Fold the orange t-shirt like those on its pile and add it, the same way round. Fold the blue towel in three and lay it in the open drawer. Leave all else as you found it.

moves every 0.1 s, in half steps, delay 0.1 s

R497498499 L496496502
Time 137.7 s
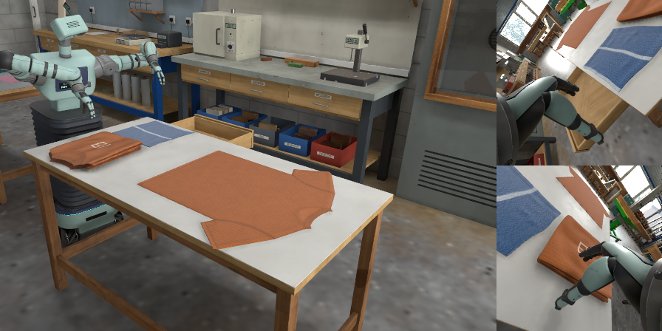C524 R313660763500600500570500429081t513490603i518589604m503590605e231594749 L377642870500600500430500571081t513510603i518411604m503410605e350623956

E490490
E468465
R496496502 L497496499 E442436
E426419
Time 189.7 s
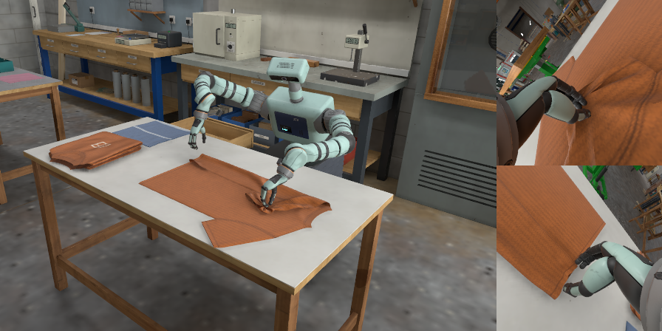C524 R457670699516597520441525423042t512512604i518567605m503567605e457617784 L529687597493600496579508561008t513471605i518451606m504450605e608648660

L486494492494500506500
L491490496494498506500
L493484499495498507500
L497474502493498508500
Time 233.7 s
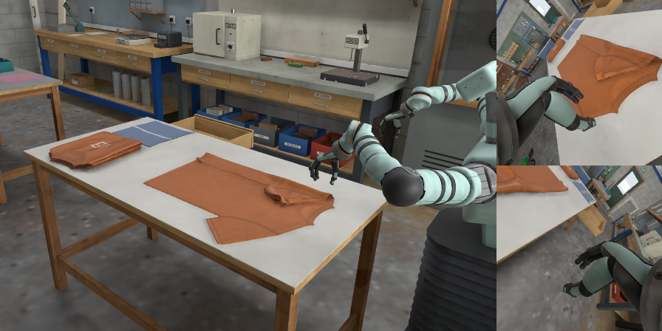C524 R656645673500600500420500561042t512512605i518567605m503567605e749595677 L570644559500600500579500439042t513488605i518433605m504433605e599607472

B500561500
B500564500
B500567500
B500569500
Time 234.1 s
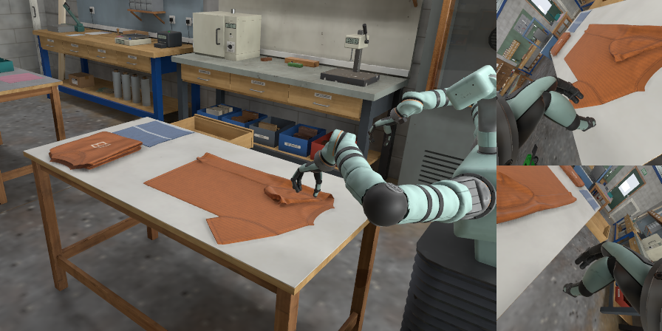C524 R639645650500600500420500561042t512512605i518567605m503567605e733595655 L553644537500600500579500439042t513488605i518433605m504433605e583607451

B500571500
B500572501
B500572501
B500572500
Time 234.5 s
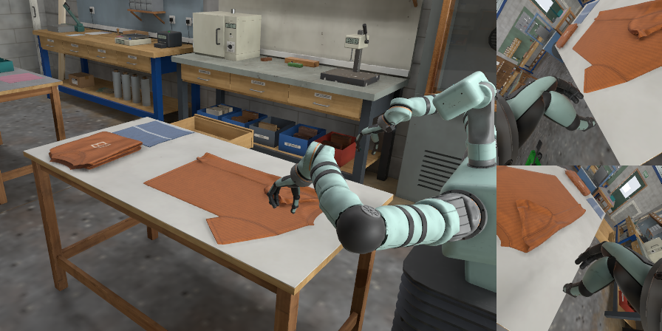C524 R620645625500600500420500561042t512512605i518567605m503567605e714595630 L534645511500600500580500439042t513488605i518433605m504433605e564607426

B500572500
B500571500
B500569500
B500567500
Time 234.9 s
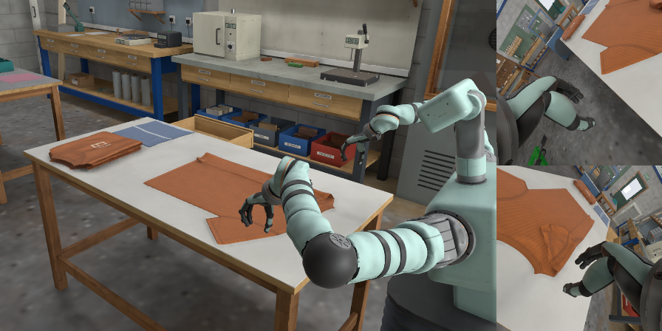C524 R601645600500600500420500561042t512512605i518567605m503567605e695595605 L514645486500600500580500439042t513488605i518433605m504433605e545607401

B500564500
B500561500
B500558500
B500554500
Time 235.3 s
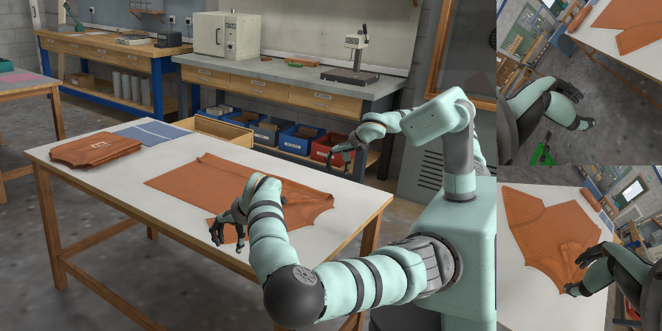C524 R583645577500600500420500561042t512512605i518567605m503567605e678595582 L497645464500600500580500439042t513488605i518433605m504433605e528607378

B500549501
B500544501
B500539500
B500534500
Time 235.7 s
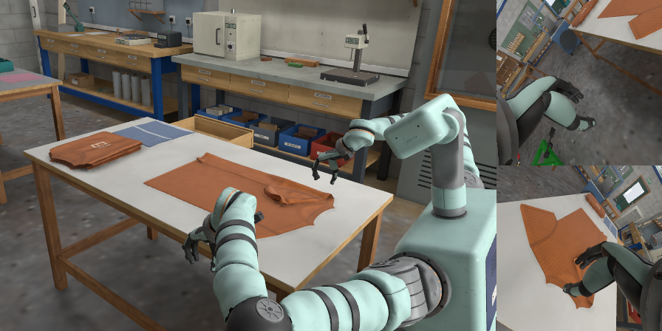C524 R570644560500600500420500560042t512512605i518567605m503567605e664595565 L485645447500600500580500440042t513488605i518433605m504433605e514607360

B500528500
B500522500
B500516500
B500510500
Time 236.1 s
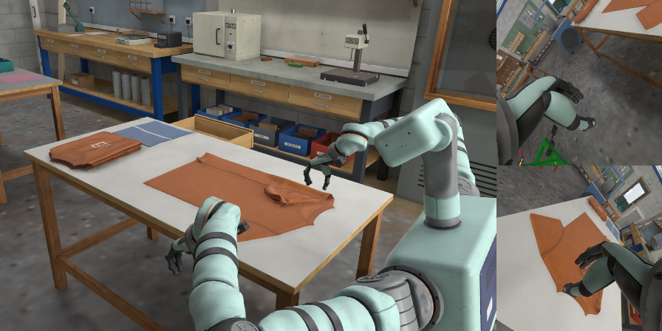C524 R563644551500600500420500560042t512512605i518567605m503567605e656595554 L478645437500600500580500439042t513488605i518433605m504433605e507607350

hold
B500503496
B500506490
B500511483
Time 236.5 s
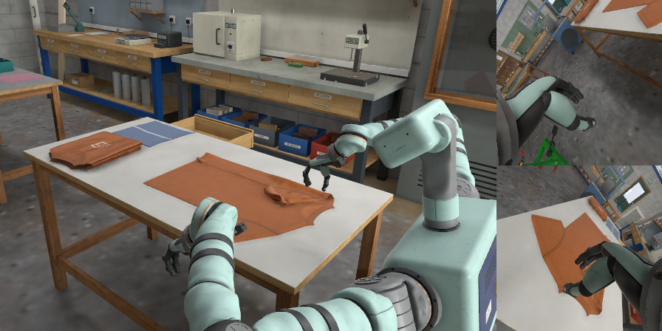C524 R564645550500600500421500561042t512512605i518567605m503567605e655595552 L477644438500600500579500439042t513488605i518433605m504433605e504607348

B500516477
B501521471
B501526464
B501530457
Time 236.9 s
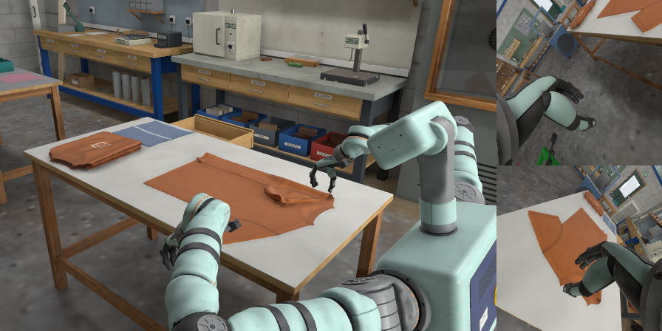C524 R569645548500600500426500567042t512512605i518567605m503567605e660595544 L473644442500600500574500433042t513488605i518433605m504433605e495607351

B501534451
B502538446
B502541441
B503544437
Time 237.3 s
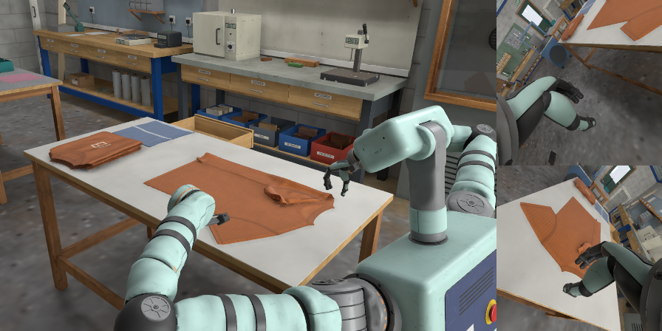C524 R579645543500600500437500578042t512512605i518567605m503567605e667595526 L468644453500600500563500422042t513488605i518433605m504433605e477607359

B503548433
B503551428
B503553425
B504555422
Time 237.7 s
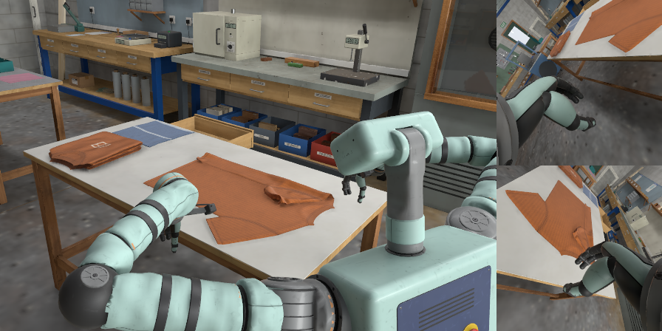C524 R591645534500600500455500589042t512512605i518567605m503567605e674595499 L463644469500600500545500411042t513488605i518433605m504433605e453607375

B504556420
B504557418
B505558417
B505559417
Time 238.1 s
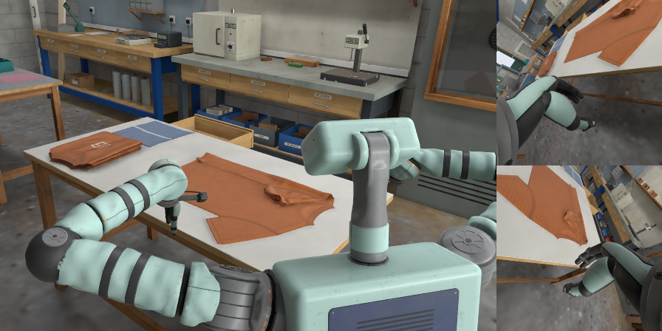C524 R602645520500600500479500598042t512512605i518567605m503567605e674595466 L463644489500600500521500402042t513488605i518433605m504433605e429607400

B504558417
B504558418
B504557419
B504556421
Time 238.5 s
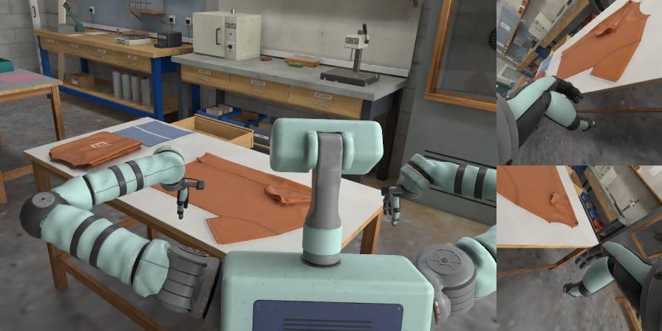C524 R609645503500600500504500600042t512512605i518567605m503567605e665595433 L466644508500600500496500400042t513488605i518433605m504433605e411607431

B504554423
B504552425
B504550429
B503547433
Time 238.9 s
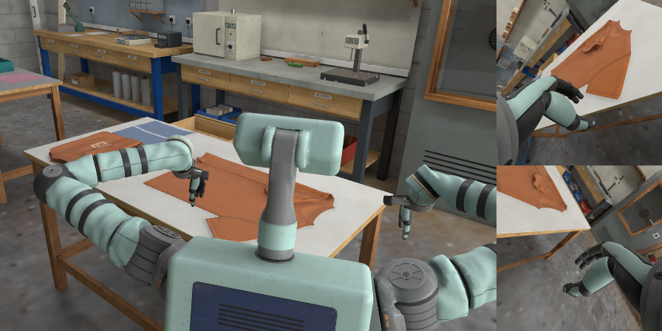C524 R612645487500600500527500596042t512512605i518567605m503567605e650595405 L474645525500600500473500404042t513488605i518433605m504433605e403607463

B502544438
B502541442
B502537447
B502533453
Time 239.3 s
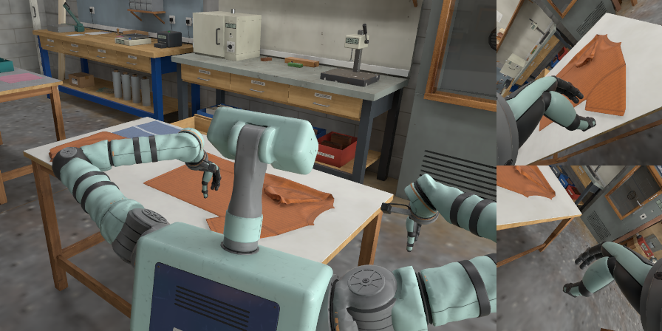C524 R611644474500600500545500589042t512512605i518567605m503567605e632595385 L483645537500600500455500411042t513488605i518433605m504433605e402607490

B501529459
B501524465
B501520472
B500516478
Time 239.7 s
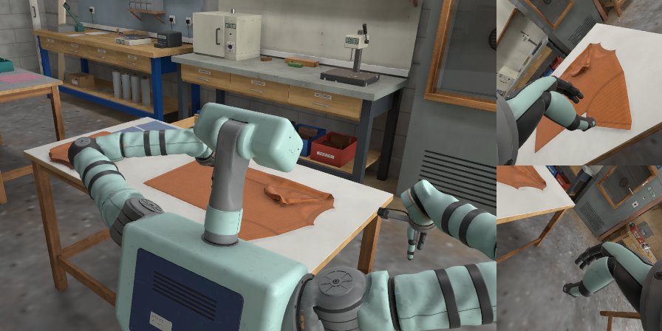C524 R610645466500600500554500584042t512512605i518567605m503567605e619595374 L490645543500600500446500416042t513488605i518433605m504433605e404607508

B500511485
B500506492
B500503497
B499506500
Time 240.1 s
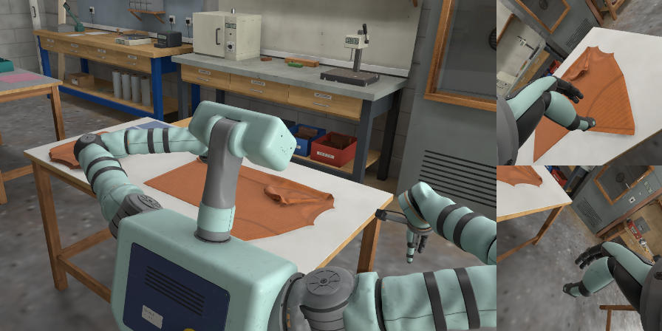C524 R608644463500600500558500581042t512512605i518567605m503567605e613595371 L493645546500600500441500419042t513488605i518433605m504433605e405607515

B498512501
B497520501
B496527500
B495534500
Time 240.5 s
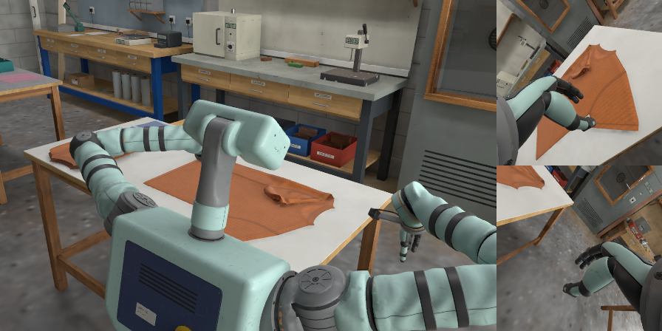C524 R603645465500600500558500581042t512512605i518567605m503567605e609595373 L488644548500600500442500419042t513488605i518433605m504433605e400606517

B494541501
B493547501
B492552500
B492556501
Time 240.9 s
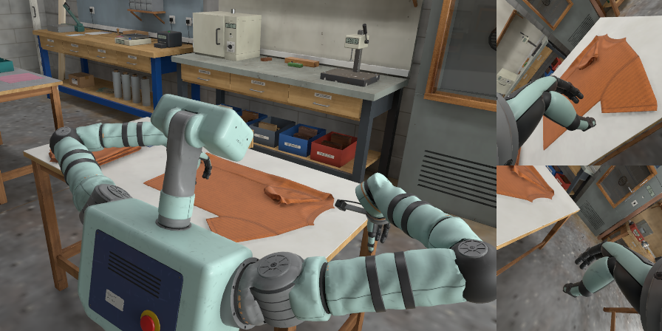C524 R589645473500600500558500581042t512512605i518567605m503567605e593595382 L473644556500600500442500419042t513488605i518433605m504433605e384606525

B491560501
B491564501
B490567501
B490569501
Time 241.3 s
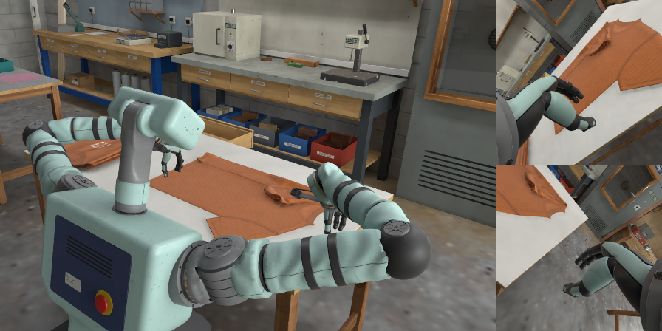C524 R561645487500600500558500581042t512512605i518567605m503567605e569595394 L445644570500600500442500419042t513488605i518433605m504433605e361607538

B490570501
B490570501
B490570500
B490569500
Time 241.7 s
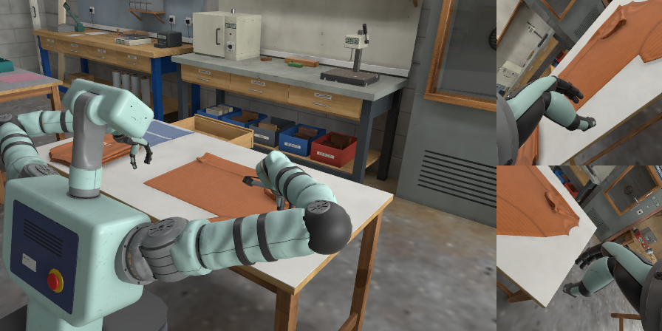C524 R533645502500600500558500582042t512512605i518567605m503567605e542595408 L417645584500600500442500418042t513488605i518433605m504433605e333606551

B490566501
B490564501
B491561501
B492556501
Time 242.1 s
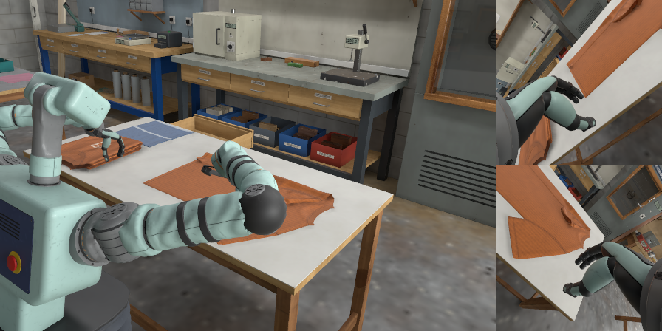C524 R506645516500600500558500582042t512512605i518567605m503567605e515595422 L390645598500600500442500418042t513488605i518433605m504433605e306607565

B492551501
B493546500
B494541500
B495534501
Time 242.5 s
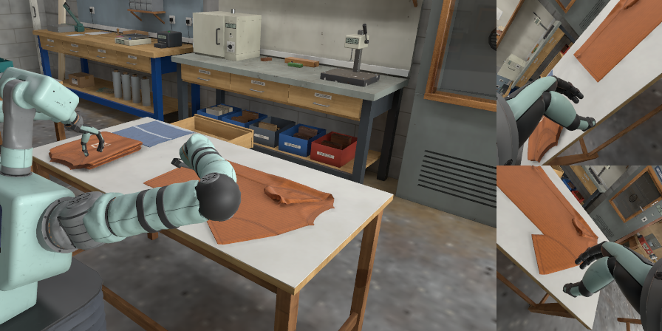C524 R486644526500600500558500582042t512512605i518567605m503567605e494595433 L370645608500600500442500418042t513488605i518433605m504433605e285607575

B496527501
B497521500
B498514500
hold
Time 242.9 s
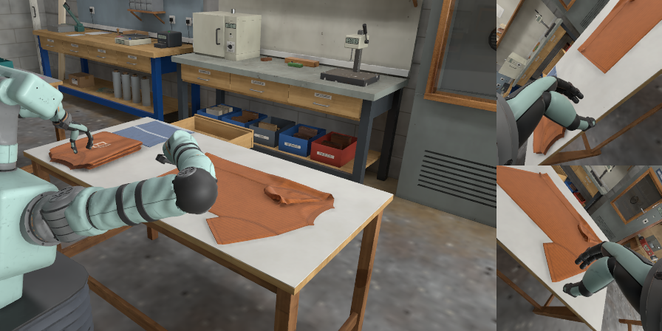C524 R476644531500600500557500582042t512512605i518567605m503567605e483595439 L359645613500600500443500418042t513488605i518433605m504433605e273607581

hold
hold
hold
hold
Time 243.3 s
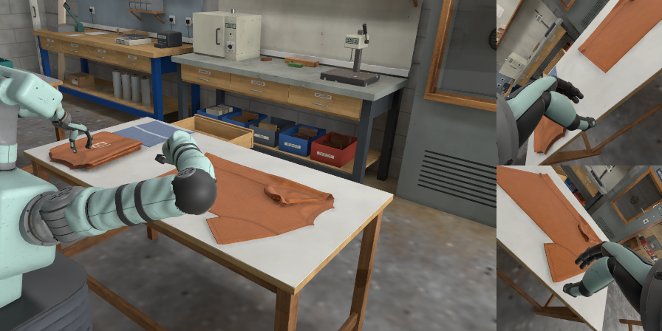C524 R476645531500600500557500582042t512512605i518567605m503567605e482595439 L359644613500600500443500418042t513488605i518433605m504433605e272607581

hold
hold
hold
hold
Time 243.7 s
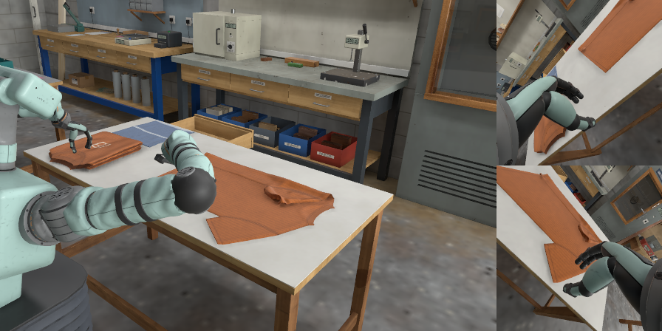C524 R476645531500600500557500582042t512512605i518567605m503567605e482595439 L359645613500600500443500418042t513488605i518433605m504433605e272607581

R501502502500502500500t501501500i500499500m500499500 L508500501t500499500i500501500m500501500
R504506505500506500500 L519506509
R507514510502512499500t501506500i500497500m500498500 L535514517t500495500i500503500m500502500
R511520515502518499500t500502500i500498500 L550520521502502499500t500498500i500502500m500502500
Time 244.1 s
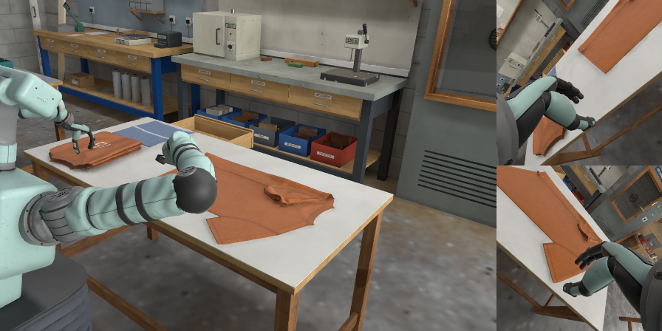C524 R477646532500600500560500580041t513513605i518566605m503566605e482596441 L362646614500600500443500418040t513487605i517434605m504434605e274608583

R513526518502522499500t500506499i500496499m500498499 L563526529t500494499i500504499m500502499
R515532521500526497500t499500500i500499500m500498500 L573532533503502498500t500499500i500501500m500502500
R516536523502528496500t500503500i500498500 L583536536
R518540524503530498500t500499500m500498500 L587540538503502498500i500501500m500501500
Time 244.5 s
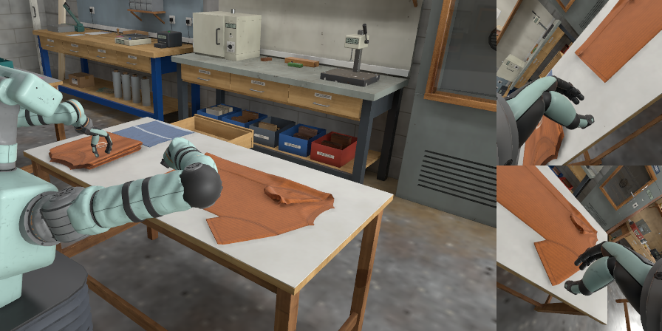C524 R480653537501600500573499568034t513517604i518563605m503564605e484597448 L377653622501600500442500419034t513483604i517437605m504436605e287617592

R519544526502530499500t500503500i500498500m500499500 L587542538505502496500i500501500m500501500
R519544526500530497500t500499500i500501500 L587546538t500499500i500502500m500502500
R516544525502528496500t500504500i500498500m500499500 L583546539506502498500t500495499i500502500m500501500
R514544522503526498500t500501500i500499500m500498500 L577544535t500498500m500502500
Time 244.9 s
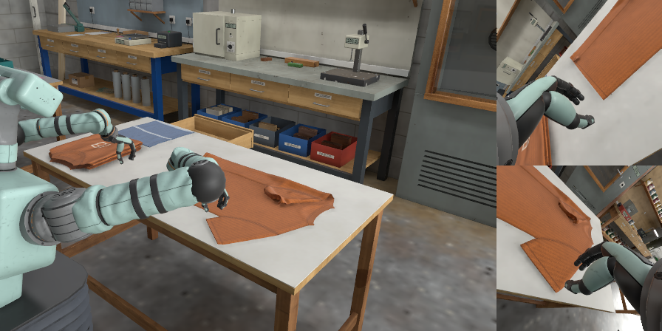C524 R484663543503600501587497549032t513518604i518562605m503562605e485600460 L396663631501600501441502420033t513483605i517438605m504438605e306627597

R513542518503522498500t500504500i500497500m500499500 L567540528t500496499i500502500m500501500
R511540515500518497500t500499500i500499500m500498500 L555540525505500496500t499500500m500502500
R507534510500514497500t500503500i500498500m500499500 L537536517t500496500i500502500m500501500
R505532506502510499500t500499500i500500501 L523532511t500501500i500501500m500501500
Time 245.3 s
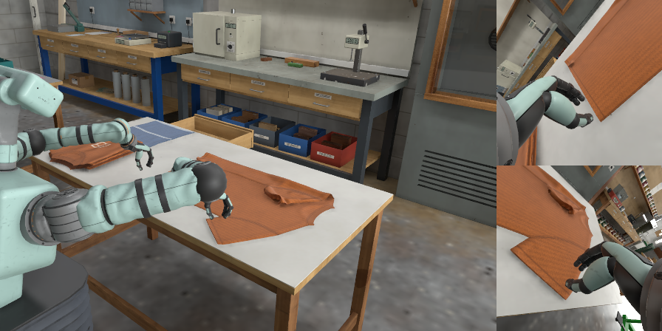C524 R487673548504600501594496535028t513520604i518560605m503561605e485605470 L410673638502600503440504420028t513480604i517440605m504440605e322634597

R500530503i500500501 L511530505
R497528500i500501500 L502530499t500502500i500499500
R499528498i500500499 L499528498
R499526498 L499526498
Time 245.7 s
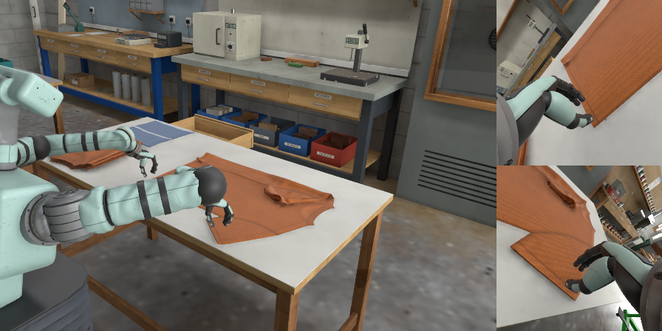C524 R488681549504600502595495532028t513519604i518560606m503560605e485609473 L412681639503600504440505420028t513481604i517441605m504440605e326638596

R499520498 L499520498
R499512498 L498512497
R499504498 L496504498
hold
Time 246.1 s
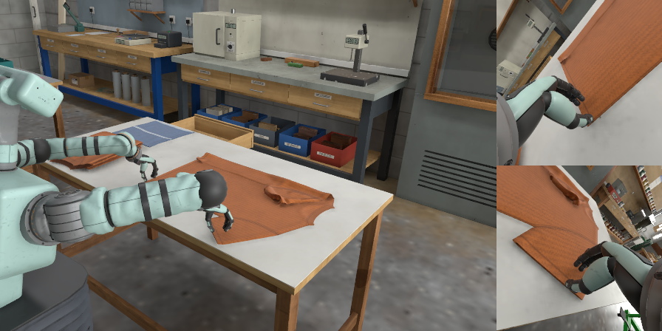C524 R488685549504600502595495532028t513519604i518560605m503560605e485612475 L412685639503600504440505420028t513481604i517440605m504440605e326641595

L499496498
hold
R499498498 L499498498
R499502498 L499502498
R499506498500500497500 L498506497502502499500
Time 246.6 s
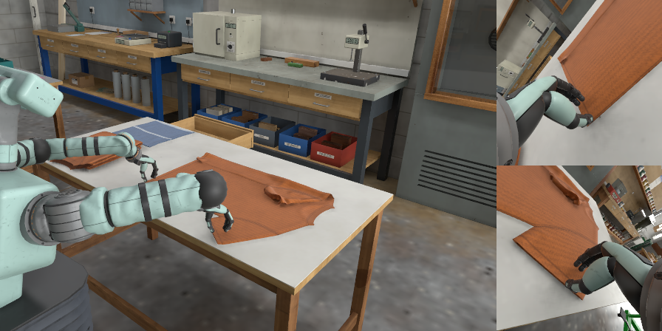C524 R488685549504600502595495532028t513519604i518560605m503560605e485612475 L412685639503600504440505420028t513481604i517440605m504440605e326641595

R499510498502500496500 L498510497503502498500
R499514498502500496500 L496514498505500496500
R499512498501500494500 L499512498
R499508498 L499508498503500498500
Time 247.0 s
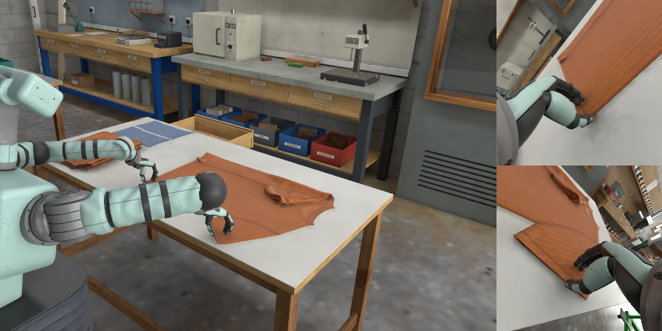C524 R488689549507600503594492532028t513519604i518560605m503560605e485614475 L412689639504600507440508421028t513481604i517440605m504440605e325643595

R499504498
Rt500501500i500499500m500498500 Lt500499500i500502500m500502500
R502504499t500504500i500498500 L501502502t500493499i500505499
R504504499t501515496i500491498m500495499 Lt501483495i500511497m500506498
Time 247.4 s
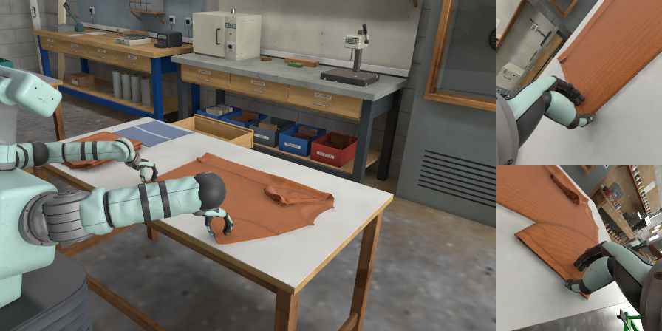C524 R488689549508600503594491532027t512520604i518559605m503559605e485614476 L412689639505600508440509421026t513480604i517441605m504441605e325644595

Rt503528490i499482495m501491497 L502502503t503471489i500518494m500509497
R506504501t504534484i499478492m501488496 L502500503t504470486i499520493m500512496
Rt503524487m500490496 L501496502t503479490
R500498497t503519490i500485494m500492498 Li499515494m500508498
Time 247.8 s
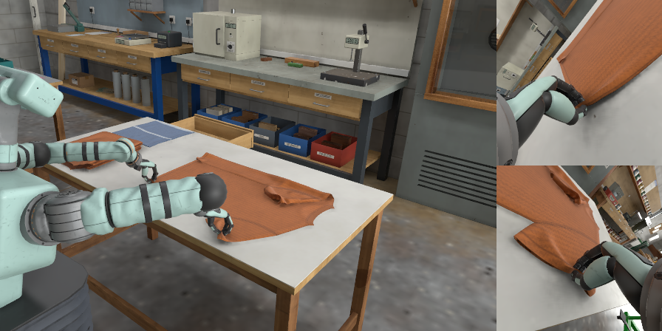C524 R489690549508600503594491532000t513537600i516549603m504551603e485615476 L413690640505600507440509421001t513463600i517451603m504449603e325644595

R503498498 L500496500
Rt503520490i500483493m500492498 L501498502t504482491i502516494m500507498
R504498499m500492497 L501498502t504484493i503515495
Ri501482492m500491497 L501498502t504481490i501517493m501508497
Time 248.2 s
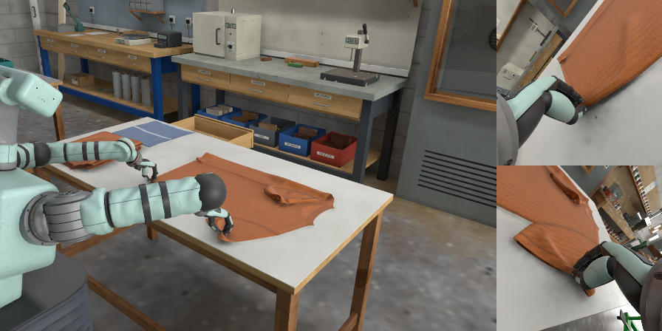C524 R489689549508600503594491532000t513538600i514550604m503550603e485615476 L413689641505600508440509421000t513463601i518451604m503450604e326644595

R504500499i503482493 L503498500t502481491m501509497
Rt505522488i503481492m501491497 L503498500t503478488i498518491m501510496
R503498500t505525486i502479490m501490496 L501498502t505475486i502520490m500510495
R503500500t503526485i498479489m501489495 L501498502t505474485i501521490m500510495
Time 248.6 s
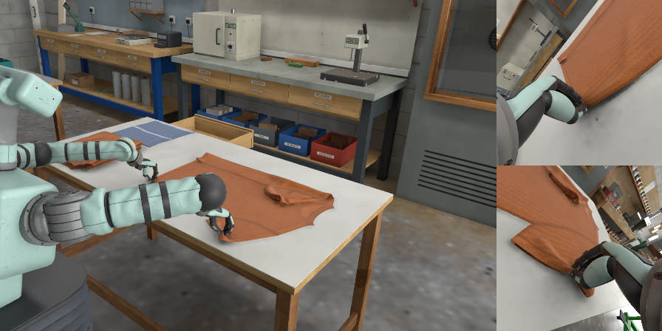C524 R490689549508600503594491532000t514537601i519549604m503549604e485615476 L414689641505600508440509421000t514464601i517451604m504451604e327644594

R503500500t503526484i498478489 L501498502i498522489m500511495
R503500500t504526484m501489495 L501498502t503473484m501511495
hold
Li499523488m502510495
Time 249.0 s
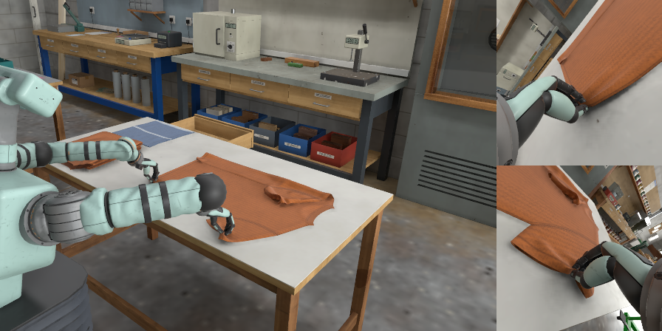C524 R491689550508600503594491532000t514538601i517549605m504548604e485615476 L414689642505600508440509421000t514463601i518451605m503454604e328644594

Ri499477488m500488494 Lt503473483
Rt504527483
Li499524488
hold
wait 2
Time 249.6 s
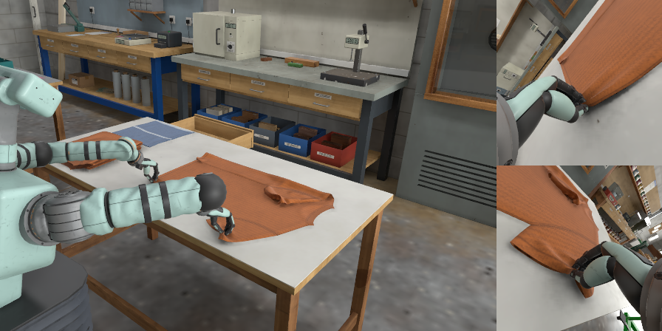C524 R491689550508600503594491532000t514538601i518549605m504548605e485615476 L414689642505600508440509421000t515463602i518451605m505454604e328644594

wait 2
R500496497 L499496498
R499492496 L498492497
R495490494 L495490494
R493488493 L493488490t503472483
R490490490 L491488487
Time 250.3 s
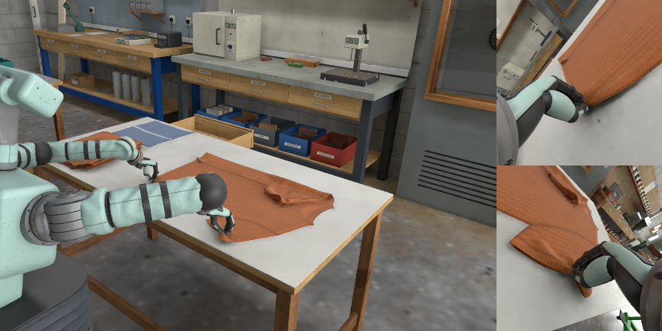C524 R491688549508600503594491532000t514538601i518549605m504548605e485614475 L414688641505600508440509421000t515463602i518451605m505454604e327643595

R488492484 L488492484m499510495
R485494479500498500500 L483494480e485496503
R480496475 L480496475e478496504
R476496470500498500500 L476496470502500499500t503472482i498525487
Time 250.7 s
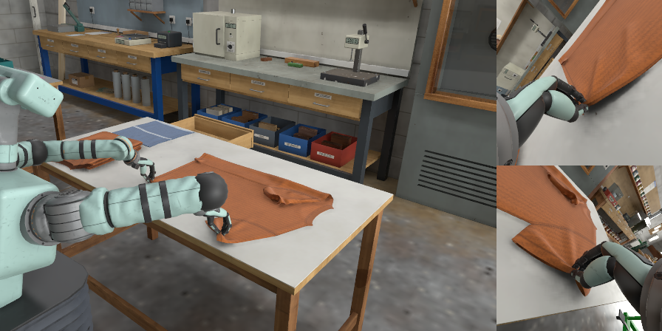C524 R488687545508600503594491533000t514538601i518549605m504548605e486613473 L411687638505600508440510421000t515463602i518451605m503457603e323643595

R474494467500496500500 L474496467
R471496464500496500500 L471496464500500497500
R470496462500496500500e496478495 L470496462
R470496462500496500500e492462503 L469496461502500499500
